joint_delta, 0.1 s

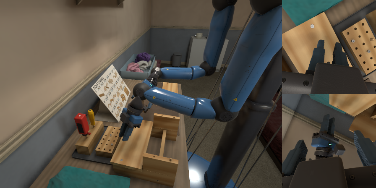R joints -15 -6 99 -118 63 -113, 444 64 243, 26 88 -39, -81 -2 -58, 94. L joints -6 -2 103 -22 -84 54, 488 259 178, 30 34 -89, 75 -66 0, 20. Torso joints 834. Base. Camera 325 693 681, 16 -84 -52, -98 -19 0

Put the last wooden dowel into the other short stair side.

R498498502499495503500 L495557415529552433500 B500500500
